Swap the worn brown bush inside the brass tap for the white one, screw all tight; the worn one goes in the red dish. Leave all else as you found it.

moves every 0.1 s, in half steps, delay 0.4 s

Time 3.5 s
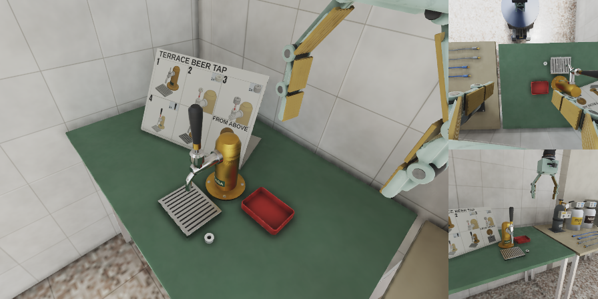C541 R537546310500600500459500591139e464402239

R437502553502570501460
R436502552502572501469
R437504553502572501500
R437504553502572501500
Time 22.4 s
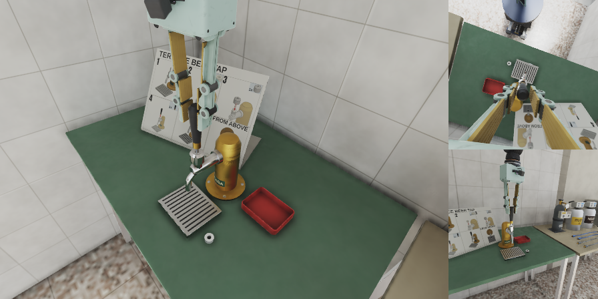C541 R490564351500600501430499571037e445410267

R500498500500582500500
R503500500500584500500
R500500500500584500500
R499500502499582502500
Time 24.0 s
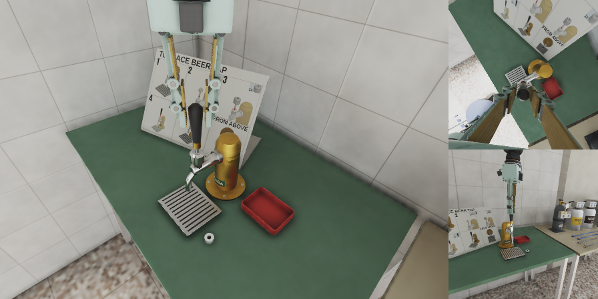C541 R490564351500600501600500493037e446410267

hold
hold
hold
R500500500500466500500
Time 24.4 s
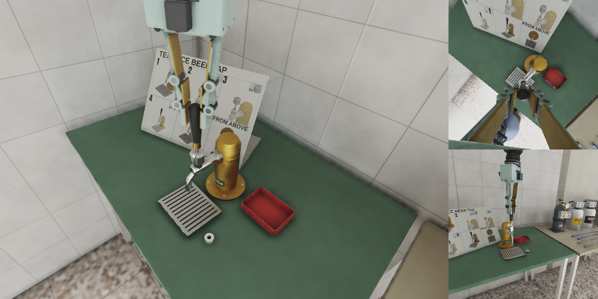C541 R490564351499600500596501473028e446410267

R500500500500432500500
R500500500500416500500
R500500500500418500500
R500500500500418500500
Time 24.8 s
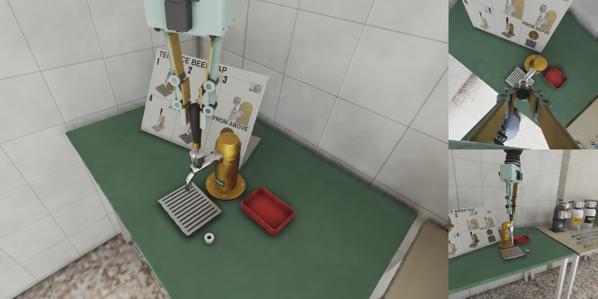C541 R490564351500600500598500481027e446410267

R500500500502416501500
R500500500503416500500
R500500500501416498500
R500500500501418498500
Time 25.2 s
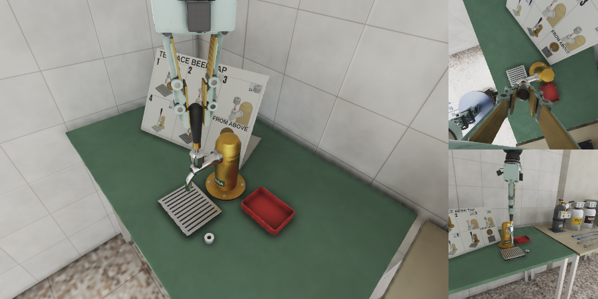C541 R490564351500600500592501540027e446410267

R500500500500418500500
R500500500500416500500
R500500500501416498500
R500500500501418498500
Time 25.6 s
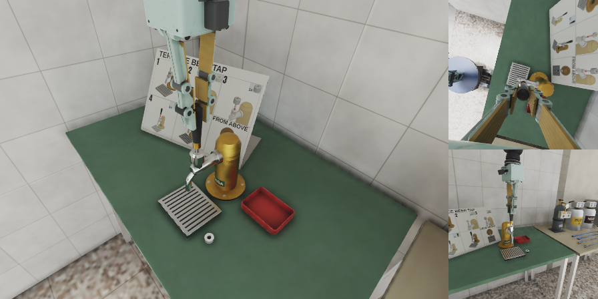C541 R490564351500600500552500585027e446410267

R500500500500418500500
R500500500502416501500
R500500500502416501500
R500500500500418500500
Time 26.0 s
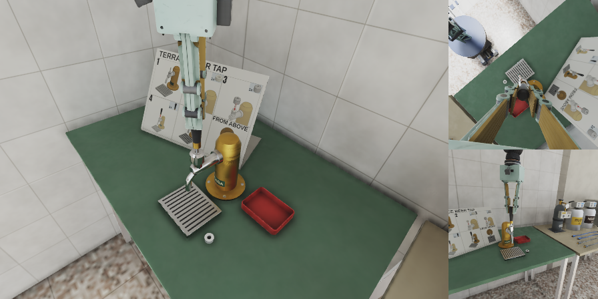C541 R490564351500600500495500600027e445410267

R499500502500418500500
R500500500503416500500
R500500500503416500500
R500500500502418501500
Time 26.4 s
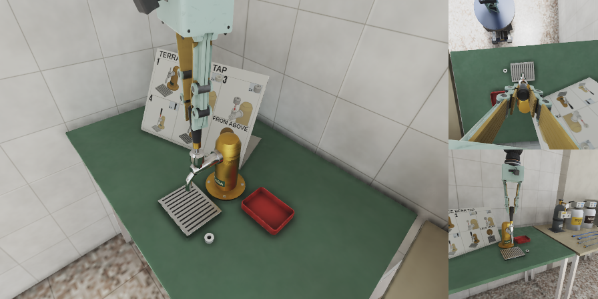C541 R490564351499600500439500579027e446410267

R499500502500418500500
R499500502500416500500
R499500502500416500500
R500500500500418500500
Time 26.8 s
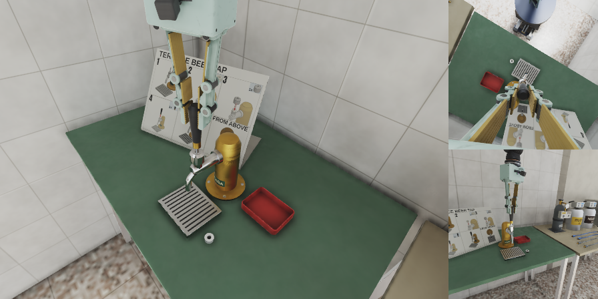C541 R490564351500600501405499531027e446410267

R500500500500418500500
R500500500500416500500
R499500502500416500500
R499500502503416500500
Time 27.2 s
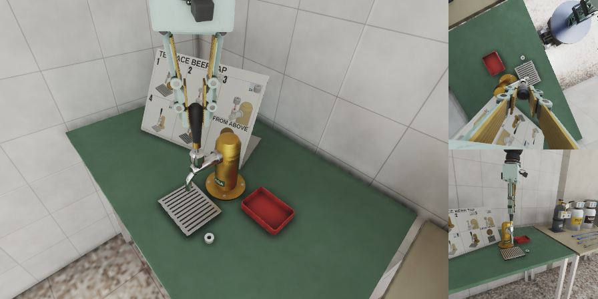C541 R490564351500600500404500472027e446410267

R499500502502418501500
R500500500502418501500
R500500500501416498500
R500500500501416498500
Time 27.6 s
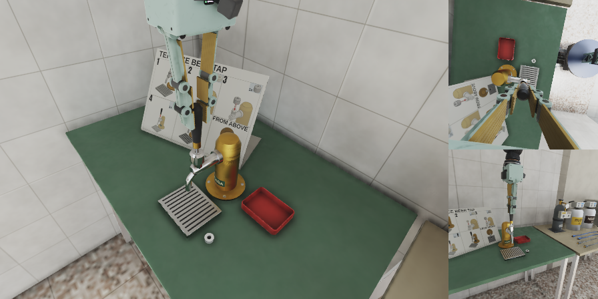C541 R490564351500600500437500422027e446410267

R499500502501418498500
R499500502502418501500
R499500502502416501500
R500500500502416501500
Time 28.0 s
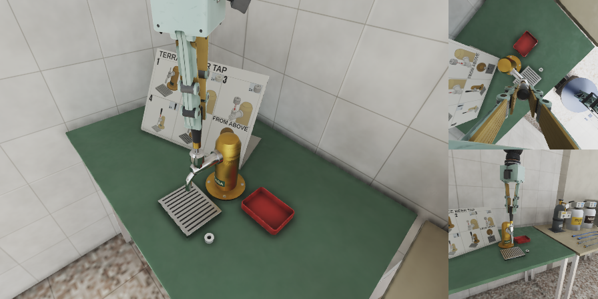C541 R490564351500600500493500400027e446410267

R500500500503418500500
R500500500503424500510
R499500502502450501509
R500500500500488500500
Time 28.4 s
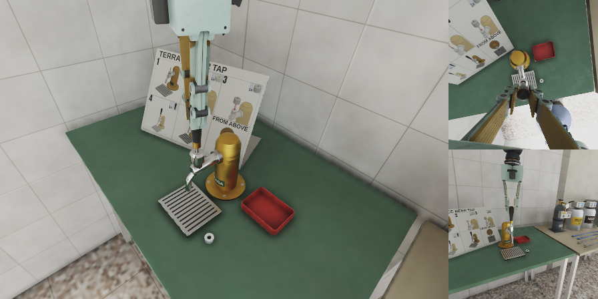C541 R490564351499600500551500414027e446410267

R500500500500534500500
R498500499500568500500
R500500500500584500500
R500500500500584500500
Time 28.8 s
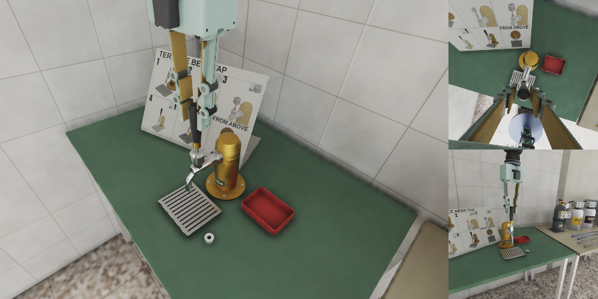C541 R490564352500600500578500437037e446410267

R500500500500584500500
R500500500500584500500
R500500500500584500500
R500500500499582502500
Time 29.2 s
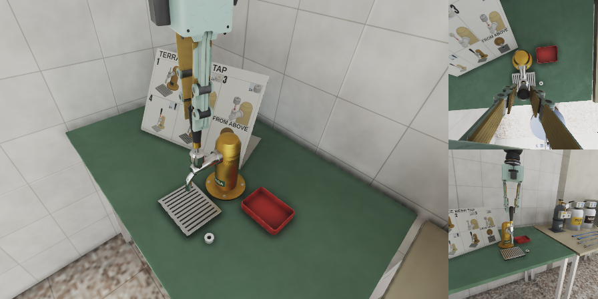C541 R490564352500600500535500406037e445410267

R500500500499582502500
R500500500500582500500
R500500500500582500500
R500500500500584500500
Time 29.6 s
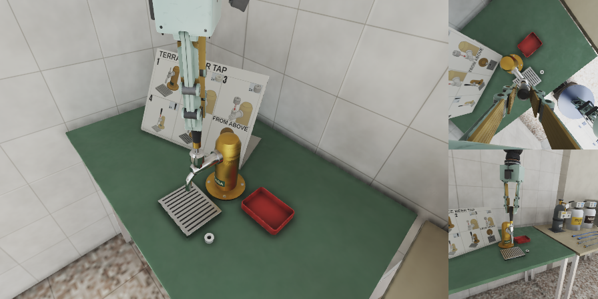C541 R490564351500600500475500403037e445410267

R500500500500584500500
R498500499500582500500
R500498500500582500500
R502502501499582502500
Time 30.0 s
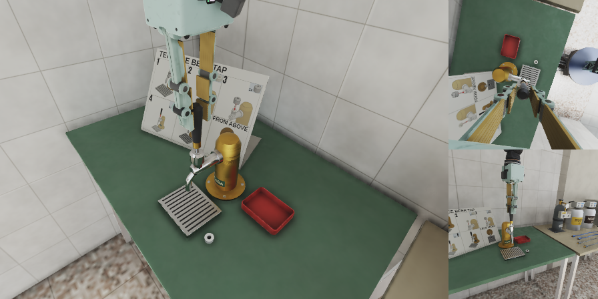C541 R490564352499600501425500434037e446410267

R500500500499584502500
R501500498499584502500
R500500500500582500500
R500500500500582500500
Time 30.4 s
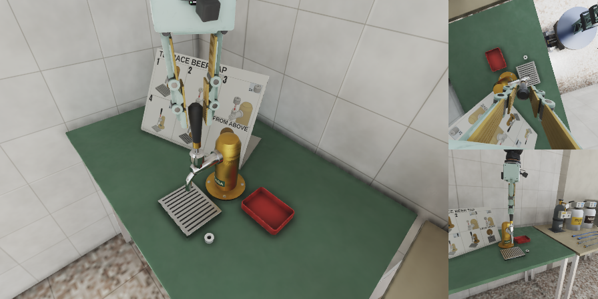C541 R490564352500600501401500488037e445410267

R500500500500582500500
R500498500500584500500
R500500500500584500500
R498500499499582502500
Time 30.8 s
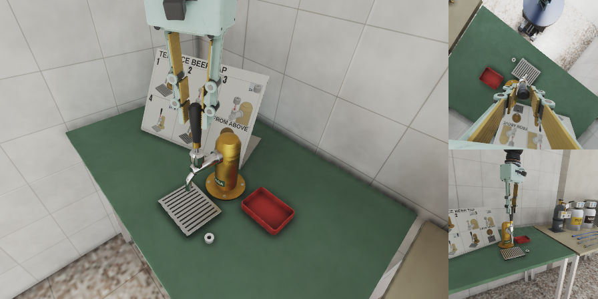C541 R490564351499600501412499547037e446410267

R500500500499582502500
R500500500500582500500
R500500500500584500500
R500500500500584500500
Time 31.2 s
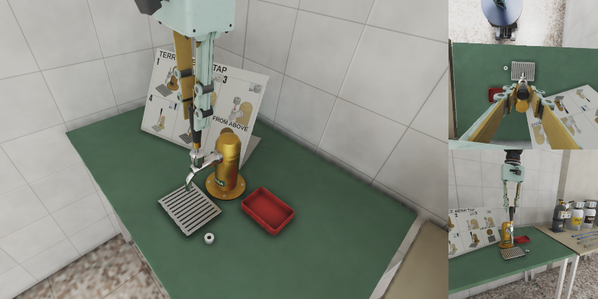C541 R490564351500600501454499589037e445410267

R500500500499582502500
R500500500499582502500
R500500500500582500500
R500500500500584500500
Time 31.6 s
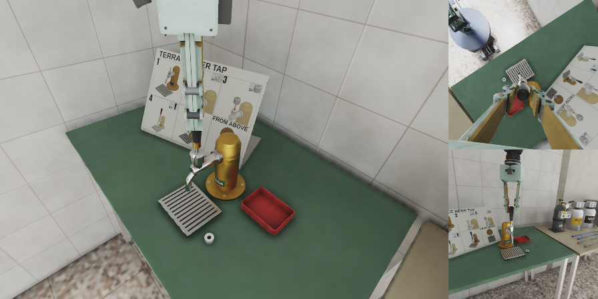C541 R490564351500600501513499599037e445410267

R500500500500584500500
R500500500500582500500
R500500500500582500500
R500500500499582502500
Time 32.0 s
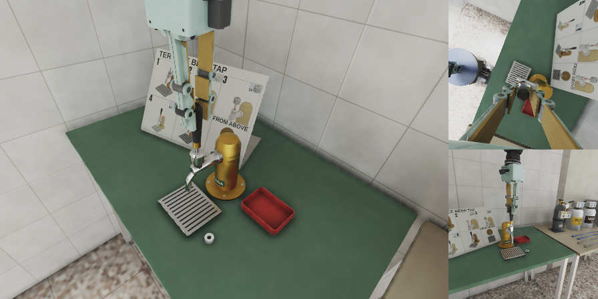C541 R490564351499600501566500575037e445410267

R500500500499584502500
R500500500500584500500
R500500500500576500487
R500500500500544500500
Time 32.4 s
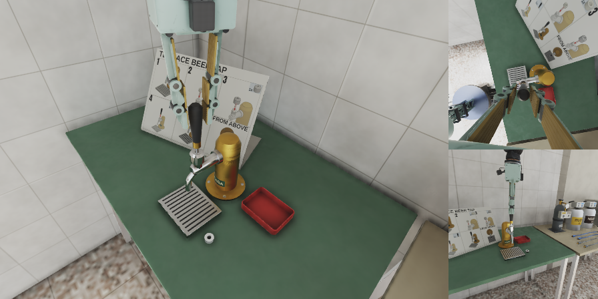C541 R490564351499600501597500524037e446410267

hold
R500500500500500500500
R500500500
hold
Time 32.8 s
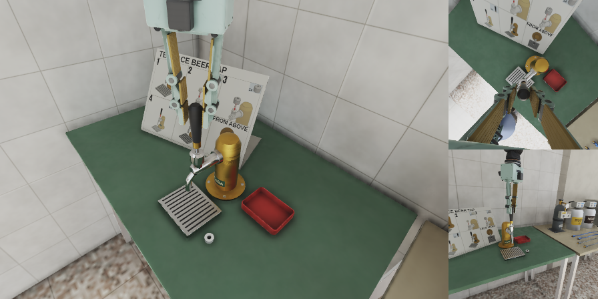C541 R490564351499600501597501474028e446410267

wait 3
R500500500500466500500
R500500500500434500500
R500500500500418500500
R500500500500416500500
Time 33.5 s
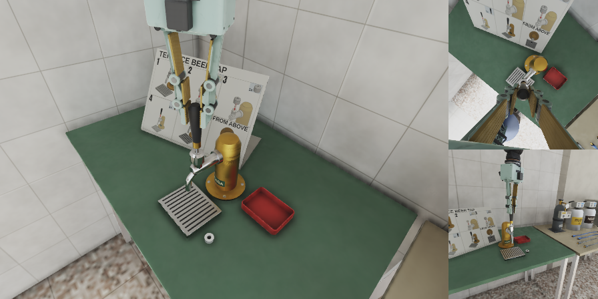C541 R490564351499600501597501474028e446410267

R500500500501416498500
R500500500501416498500
R500500500501418498500
R500500500500418500500
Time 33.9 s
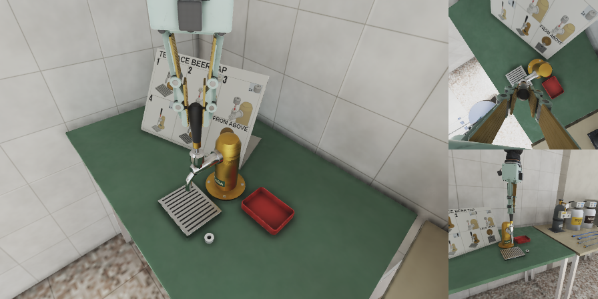C541 R490564351499600500598501519028e446410267

R500500500501416498500
R500500500501416498500
R500500500501418498500
R500500500500418500500
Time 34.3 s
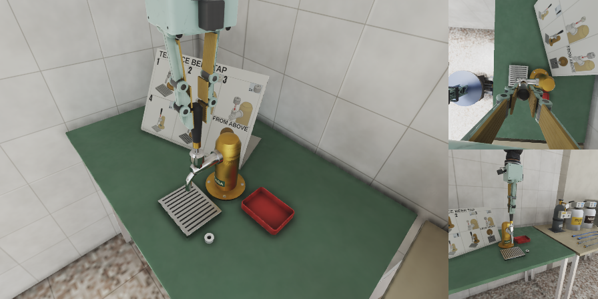C541 R490564351499600500570500571028e446410267

R500500500500416500500
R500500500501416498500
R500500500503418500500
R500500500502418501500
